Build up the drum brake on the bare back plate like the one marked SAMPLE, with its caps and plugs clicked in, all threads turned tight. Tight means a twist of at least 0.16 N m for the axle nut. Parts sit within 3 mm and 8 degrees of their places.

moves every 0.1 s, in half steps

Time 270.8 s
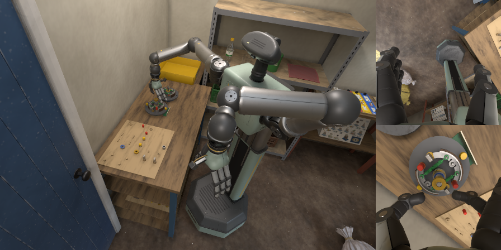C544 R459753578500600502566501425043t500469629i523601631m500530631r477603629e526653594 L534662351500600499448501585126t500576645i523426647m500426647r477426647e610587358

R451498383498530498500
R454498385498530500500
R454498385498530500500
R454498387498530498500
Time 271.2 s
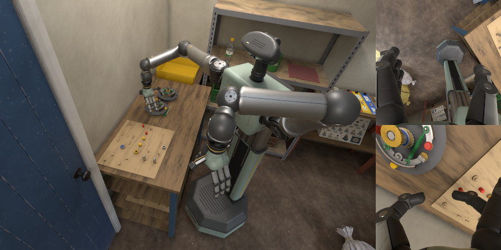C544 R448754552501600501547500412043t500469629i523601631m500530631r477603629e510656585 L534662351500600499448501585126t500576645i523426647m500426647r477426647e610587358

R454498385498530500500e422508441
R454498385498530500500
R452498385496530500500
R454504387496530500500
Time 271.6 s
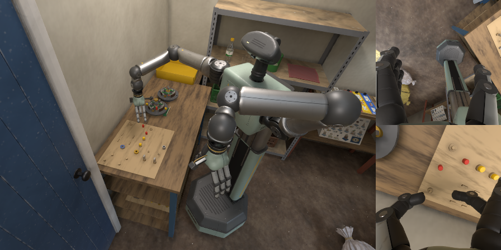C544 R437754526501600499526498403043t500469629i523601631m500530631r477603629e494658570 L534662350500600499448501585126t500576645i523426647m500426647r477426647e610587358

R454514385498528500500
R454528385498524500500
R454544387498520502500e440524390
R454558389500518502500
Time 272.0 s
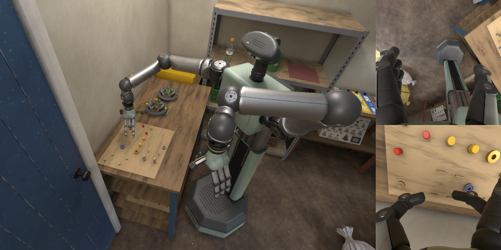C544 R426763501501600497508497400043t500469629i523601631m500530631r477603629e481663548 L534662351500600499448501585126t500576645i523426647m500426647r477426647e610587358

R456564393498516502500
R461568401498512502500
R468558420500510502500
R478546439500506502500
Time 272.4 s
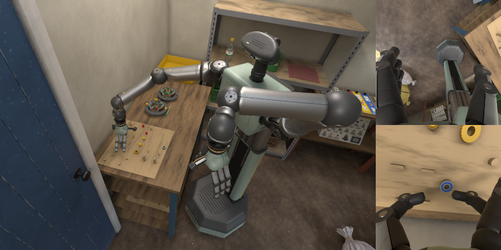C544 R418777480500600497499497400043t500469629i523601631m500530631r477603629e475672521 L534662350500600499448501585126t500576645i523426647m500426647r477426647e611587358

R485528465498504502500
R495514484
R500504494
hold
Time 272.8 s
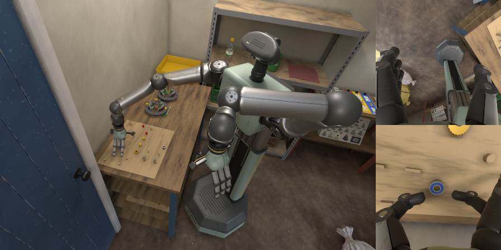C544 R416781477500600496497496400043t500469629i523601631m500530631r477603629e475676511 L534662350500600499448500585126t500576645i523426647m500426647r477426647e611587358

R502498500
hold
hold
hold
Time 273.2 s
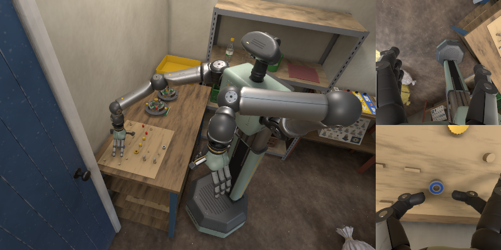C544 R416781476500600497498497400043t500469629i523601631m500530631r477603629e475676511 L534662350500600500448500585126t500576645i523426647m500426647r477426647e611587358

hold
hold
R504496504
hold
hold
R504498502
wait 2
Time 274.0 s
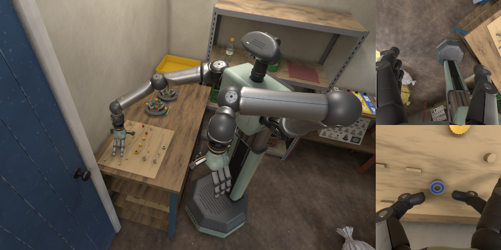C544 R416781477500600496498496400043t500469629i523601631m500530631r477603629e475676512 L534662350500600500448500585126t500576645i523426647m500426647r477426647e611587358

R504504502
R504510502
R502516500
R504522500
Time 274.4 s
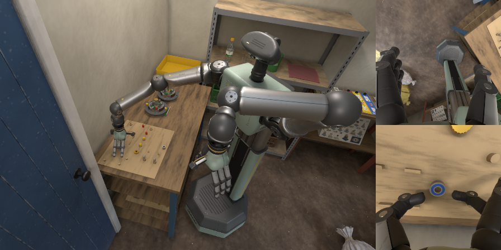C544 R416783477500600496498496400043t500469629i523601631m500530631r477603629e476677510 L534662350500600500448500585126t500576645i523426647m500426647r477426647e611587358

R504520502
R504516502
R504510500
R504506502
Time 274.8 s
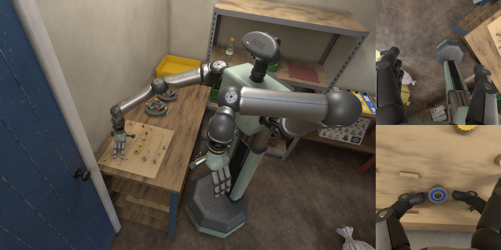C544 R416787477500600496498496400043t500469629i523601631m500530631r477603629e477680506 L534662350500600500448500585126t500576645i523426647m500426647r477426647e611587358

R504502502
hold
hold
Rt500503500i500502498m500498500
Rt500506500m500495500
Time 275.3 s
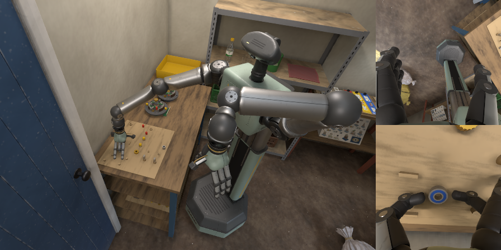C544 R416788477500600497498497400043t500469629i523601631m500530631r477603629e477680506 L534662350500600500448500585126t500576645i523426647m500426647r477426647e611587358

hold
Ri500502498m500495500
Rt500503500m500495500
Rm500495500
